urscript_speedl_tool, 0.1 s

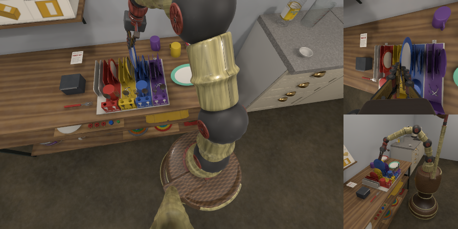R -221 555 661, -38 91 16, 91 34 23, 3. Base. Camera 833, 0 92 40, 100 0 0

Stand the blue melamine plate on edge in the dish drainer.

speedl(in_tool([-0.025, 0.049, 0.083, 0.00, 0.00, 0.00]), a=5)
rq_move(255)
set_base([0.000, 0.000, 0.00])
